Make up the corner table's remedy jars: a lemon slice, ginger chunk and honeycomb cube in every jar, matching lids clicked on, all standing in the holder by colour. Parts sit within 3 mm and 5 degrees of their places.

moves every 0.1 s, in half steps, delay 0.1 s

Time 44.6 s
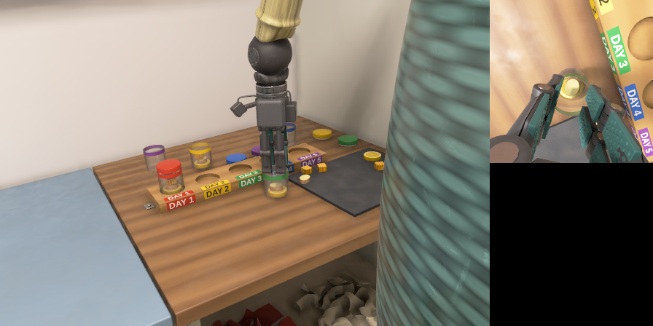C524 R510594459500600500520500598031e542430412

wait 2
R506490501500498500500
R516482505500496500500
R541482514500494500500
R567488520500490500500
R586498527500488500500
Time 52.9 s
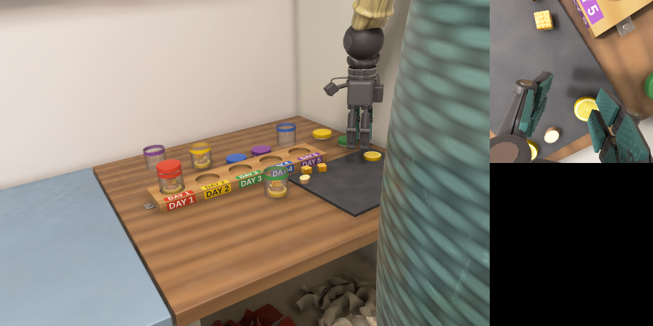C524 R566597491500600500535500594056e580433433

R541516525501506498500e521516520
R520514513
R508508502
hold
hold
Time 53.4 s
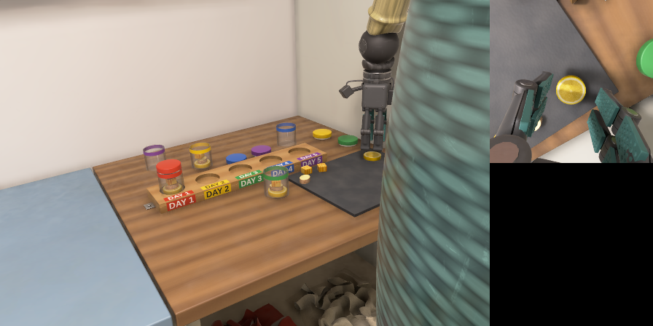C524 R574600496500600500538500593056e586437438

hold
R498508499500500500495
R498516499
R498528499
R498532499
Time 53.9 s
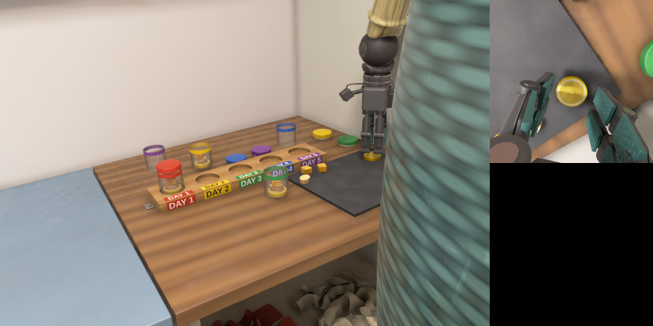C524 R574603496500600500538500593051e586438439

R498526499
R500516500
hold
hold
R498498499500500500489
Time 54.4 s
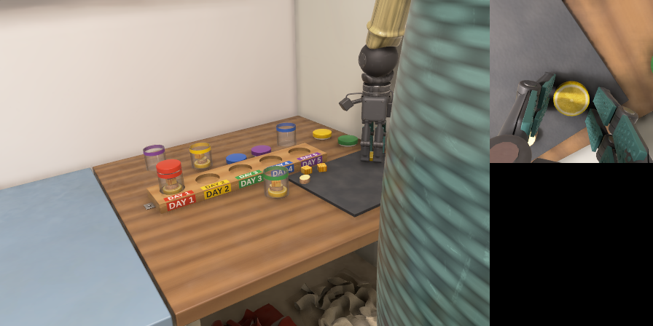C524 R574608496500600500538500593051e585442442

hold
hold
hold
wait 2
R497488501
R493474503
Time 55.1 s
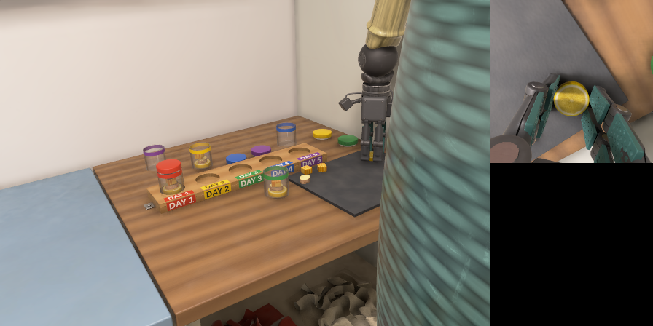C524 R574608496500600500538500593041e585442442

R477458514
R458452530
R437460546
R425472557
R420478561
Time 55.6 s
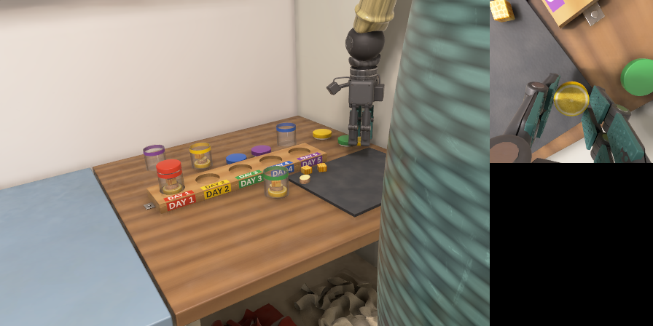C524 R565598502500600500538500593041e581439439

R418478560
R418478560
R417478562e448530508
R417482562
R418486560
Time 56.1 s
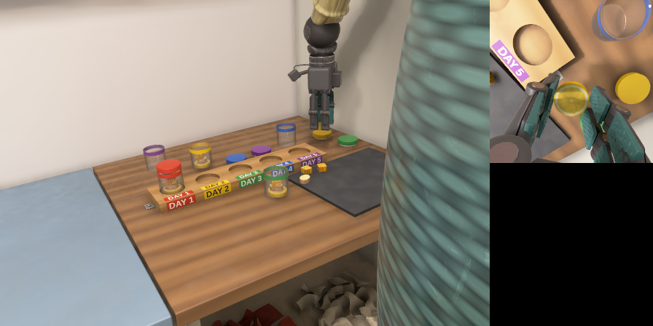C524 R543592519500600500538500593041e567446441

R425492557
R435498549
R454504533
R472506518
R489504507
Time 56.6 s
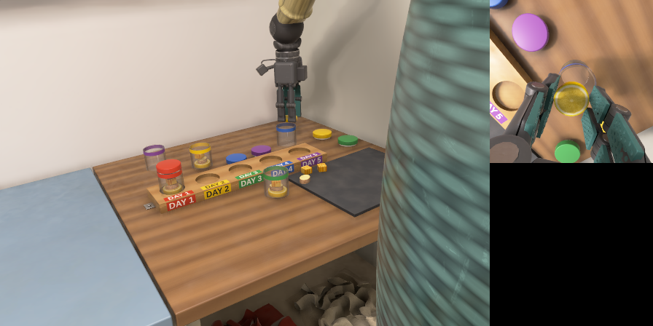C524 R524591533501600500538500593041e557457445

hold
hold
hold
R500504500
R499510502
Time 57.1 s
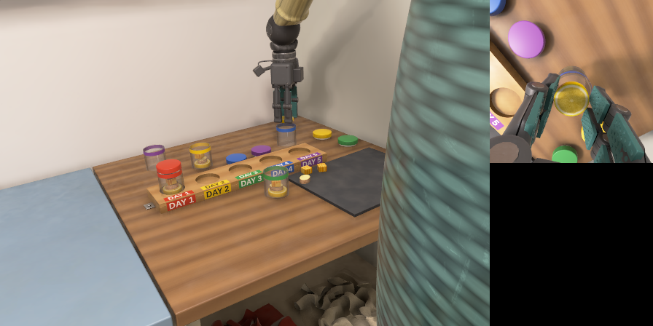C524 R523592534500600500538500593041e556458446

R499514502
R500512500500502500511
R500506500
hold
hold
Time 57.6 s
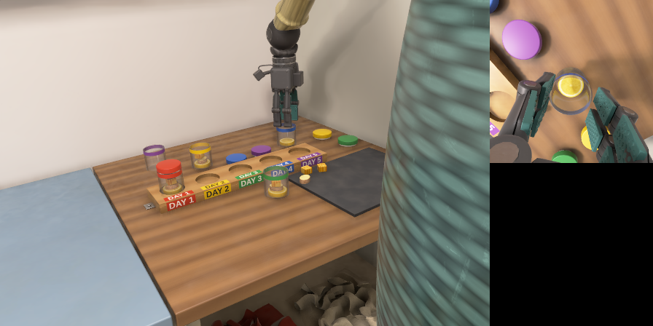C524 R523595535500600500539500592052e556460447

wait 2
R504490493
R514480485500504500500
R537480466500508500500
R558488449500510500495
R573498435500514500500
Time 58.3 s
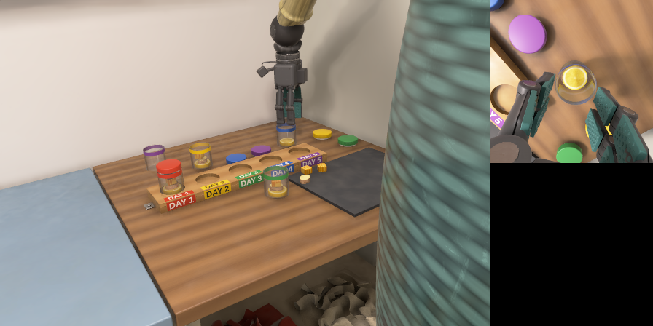C524 R527592531500600500541500591052e558455445

R581504430500514500500
R582508428500514500500e528452473
R582508428498516499496e527458475
R580510427498516499500
R582510428498514499500
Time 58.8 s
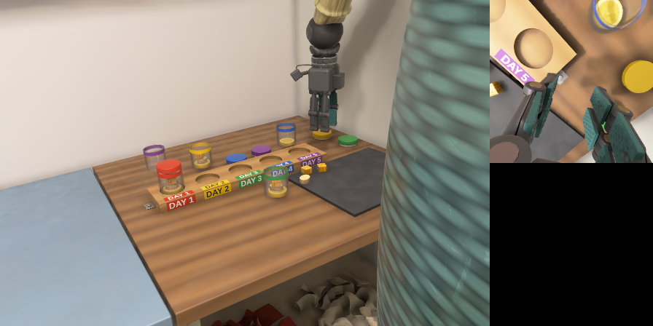C524 R548593513500600501553500585043e567442438

R585510428498514499500
R582510428499514497493
R582510428499514497500
R579510429500514500500
R576512434500514500500
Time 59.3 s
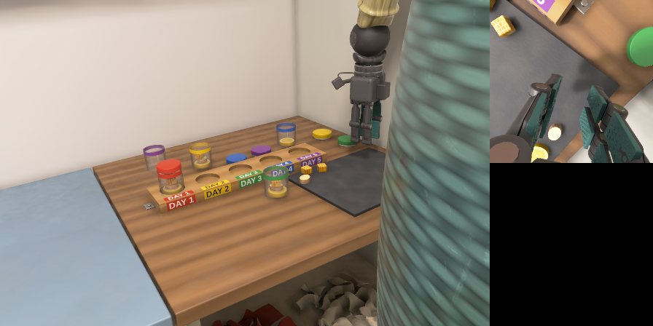C524 R571596493500600501564499577036e579433433

R568514443498512499500
R544516459498510499500
R523516479498506499500
R510510492
hold
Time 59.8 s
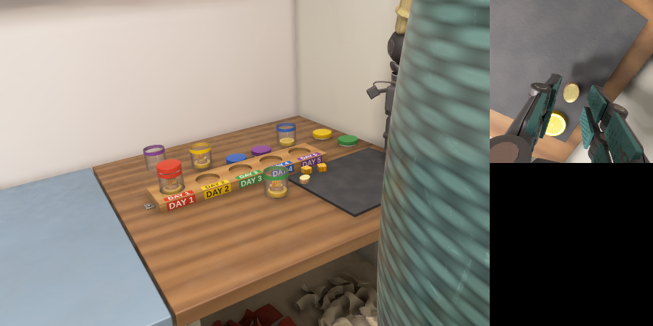C524 R585600480500600501572500570036e588431432

hold
hold
R498508499500500500495
R498518499
R500528500
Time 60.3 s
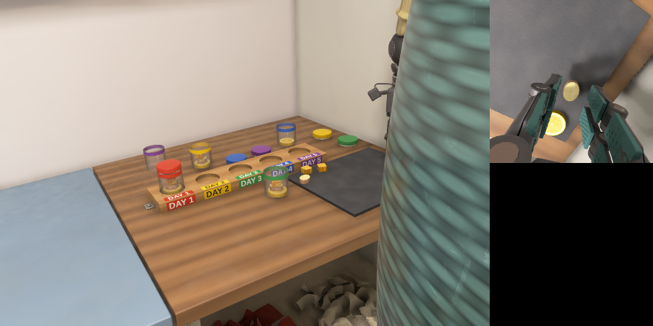C524 R586601480500600500572500570035e588432433

R500532500
R498526499
R498514499
R498504499
hold
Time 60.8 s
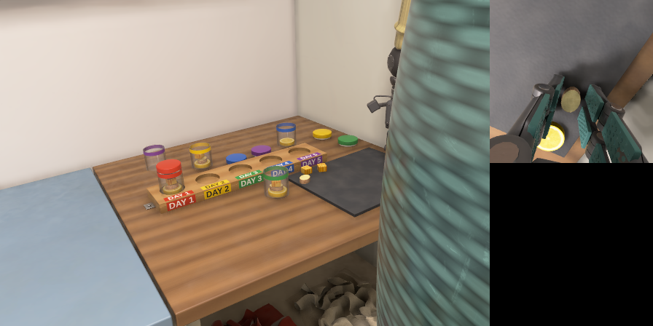C524 R586608480500600500572500570031e588437438

R498500499501500498489
R500500500
R500498500500500500500
R501498498
R501500498500500500497
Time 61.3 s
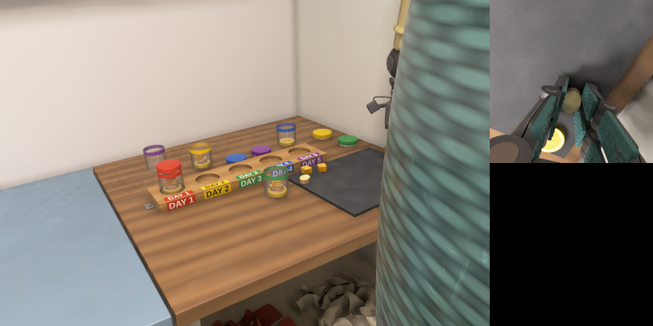C524 R586608480501600500572499570020e587437438

R498500499
R498498499500500500496
R498498499500500500509
hold
hold
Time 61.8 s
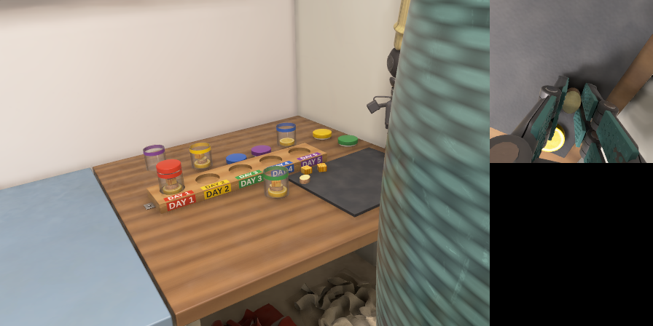C524 R586608480501600500572499570020e587437438

hold
hold
R500488500
R495474504
R479462515
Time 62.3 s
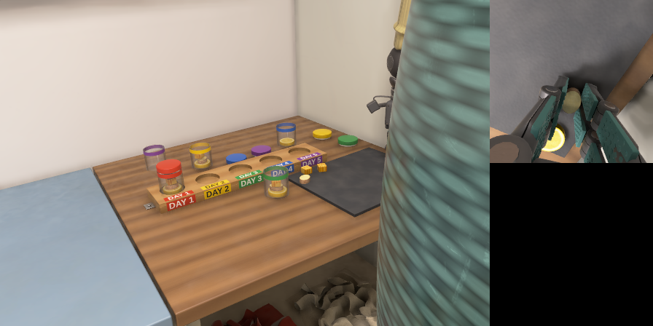C524 R586607480501600500572499570020e587436437

R460456531
R441464550e452494487
R429476562e444510499
R422484565e446518504
R421486567e451522507
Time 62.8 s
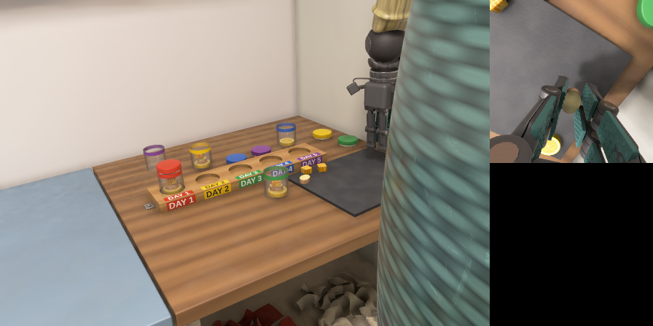C524 R574598490501600500572499570020e578434433

R422484565e453524508
R422484565e454526509
R423484568
R421486567
R421486567
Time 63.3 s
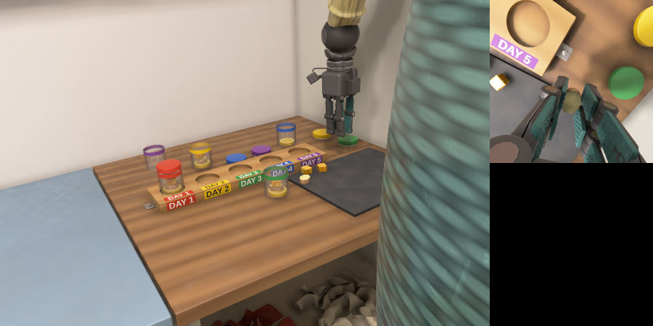C524 R552594508501600500572499570020e564441436

R422486565
R422488565
R425492564
R433502560
R441510550
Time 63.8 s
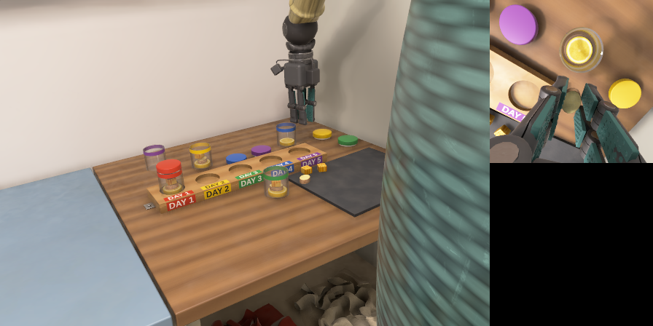C524 R533591525501600500572499570020e553452440

R462518531
R484520514
R498512503
R500504500
hold
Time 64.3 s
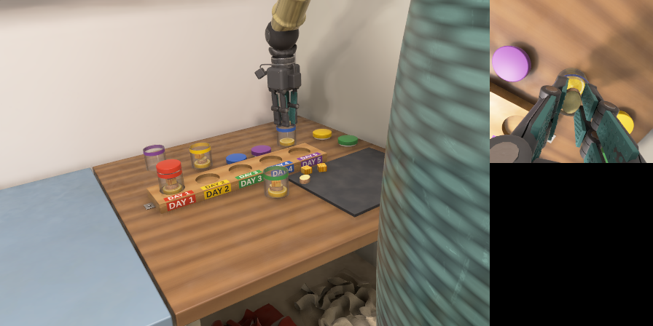C524 R522595534501600500572499570020e548461444

hold
R501498498500500500511
Re495500497
hold
hold
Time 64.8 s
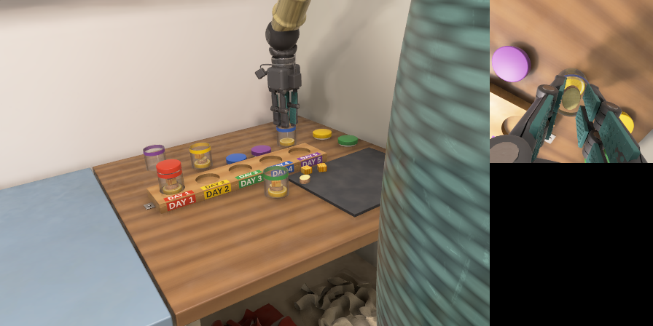C524 R522595534501600500572499570032e548461444

hold
hold
R501490494500496500500
R505482484500488500500
R514480462500478500500
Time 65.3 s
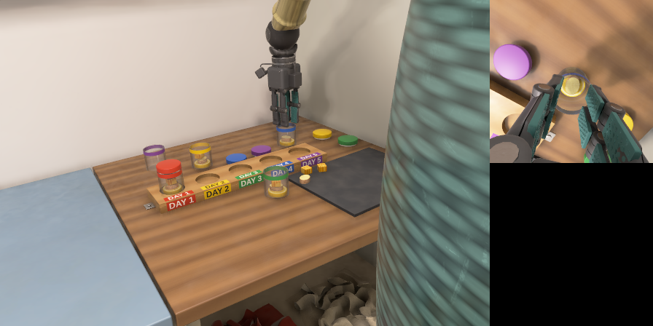C524 R523594534501600500570499571031e548461443

R523486439500472500500
R527494425500468500500
R529500422500464500500
R529506422500464500500
R528510423500464500500
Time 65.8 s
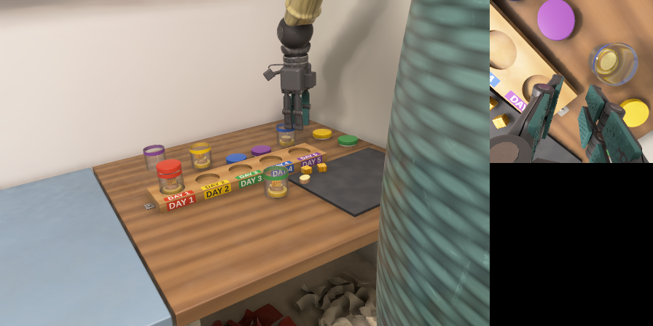C524 R530592516500600501547499588031e556448438

R528512423498464499500
R531512423498464499500
R530512425498466499500
R528514423498466499500e523474486
R527516425500466500500
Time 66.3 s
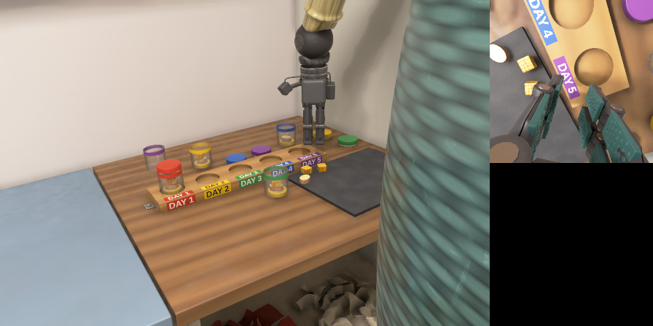C524 R538595495500600501515499599031e566438434

R525516433500468500500
R519518453498476499500
R511518474498484499500
R504512490
hold
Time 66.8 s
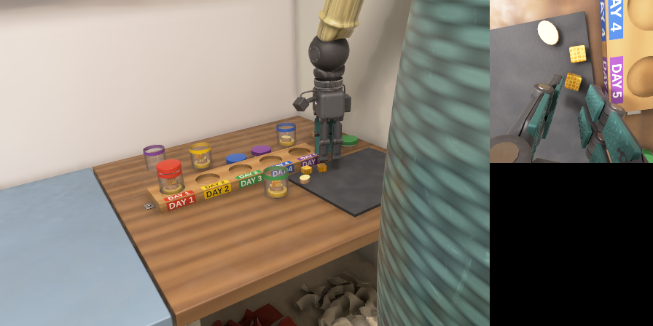C524 R543600483500600501492499600031e570435433

hold
hold
hold
hold
R500500500
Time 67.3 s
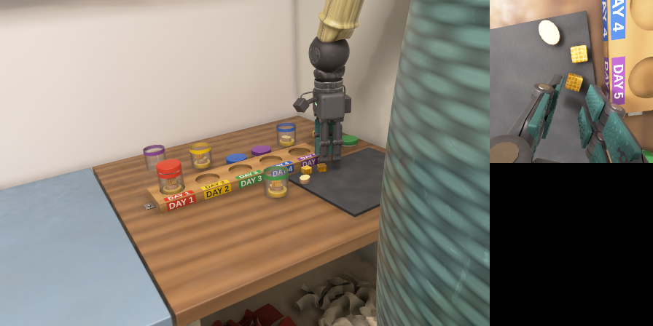C524 R543600482500600500492500600031e570436433

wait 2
R500508500500500500497
R501516498
R501528498
R500532500
R500526500
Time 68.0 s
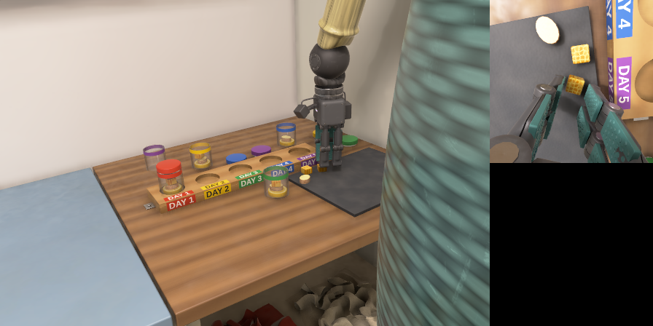C524 R543605482500600500492500600028e569438435

R500516500
hold
R498500499
R498498499500500500491
hold
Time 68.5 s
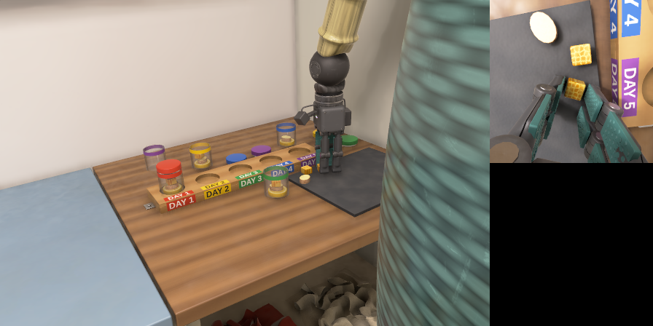C524 R543608482500600500492500600028e568441437

hold
hold
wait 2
R500486500
R499472506500502500500
R490456527500506500500
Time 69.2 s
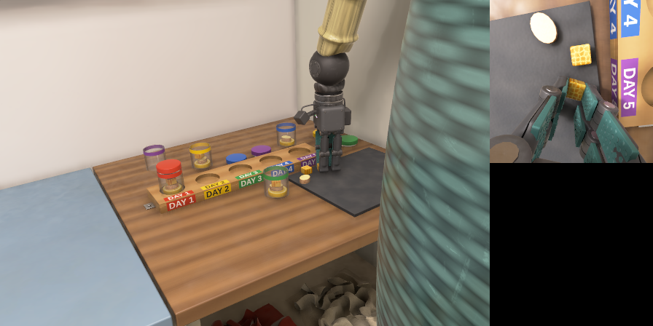C524 R543607483500600500492500600020e568440437

R481450554500508500500
R474456580500510500500
R469468596500512500500
R466474601500512500500e480530521
R466476601501510498500e478534524
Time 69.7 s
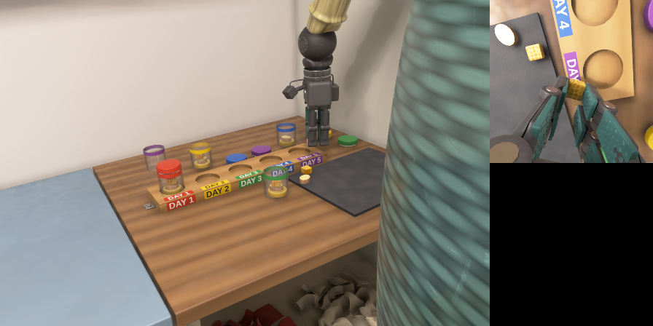C524 R538596499500600500500500600020e570440437

R466478601503510499500e480540528
R467484599502510501500e483548532
R470496594502510501500
R473508582502510501500
R482518552
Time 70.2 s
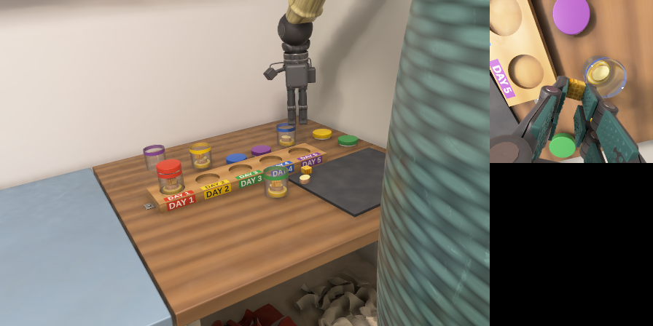C524 R529591526500600500510500600020e564452445

R493520524502504501500
R499512506
R500504500
hold
hold
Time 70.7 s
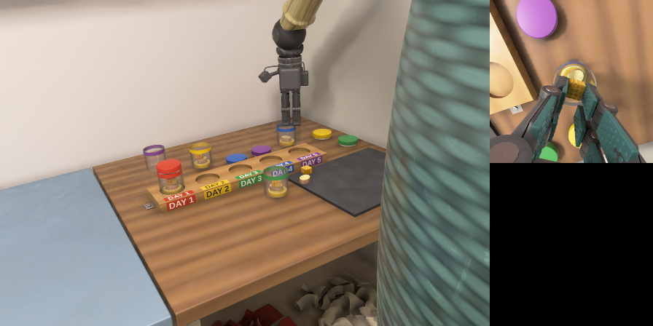C524 R526595534500600500513500599020e562459449

hold
hold
R499498497
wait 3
R501498498500500500508
hold
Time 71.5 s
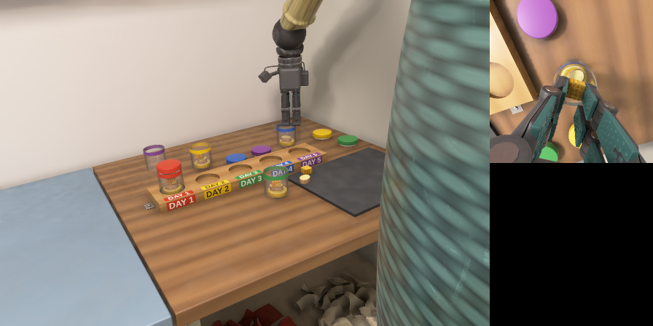C524 R526595534500600500513500599020e562459449

hold
R498500499
hold
hold
hold
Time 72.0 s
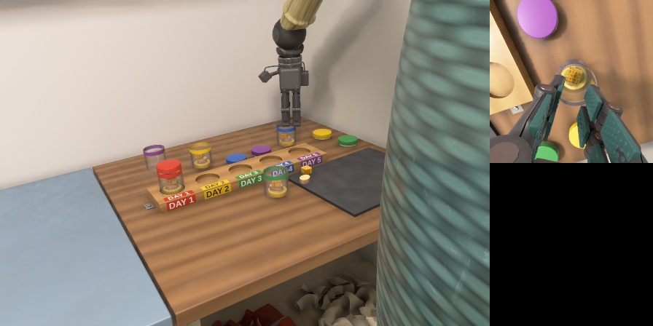C524 R526595534500600500513500599028e563459449

R506488494500502500500
R513480487500506500504
R533480466500514500500
R553488444500520500503
R567496429500522500500
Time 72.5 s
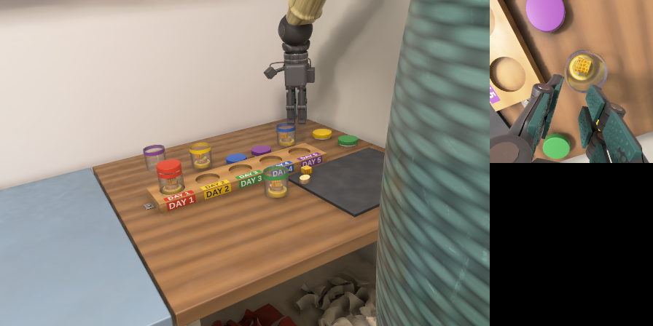C524 R532592529500600501521500598035e564454446

R575502424498524499504
R578506423498524499500
R578508423498524499503e519458469
R579508422498526499500
R576508422498526499504
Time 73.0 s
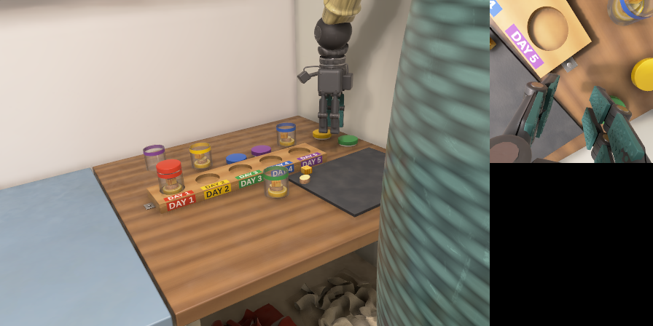C524 R552593508500600501542500591042e572441438

R576508422498524499500
R576510422498524499503
R579510422498526499500
R577508421498524499503
R576506422498524499500
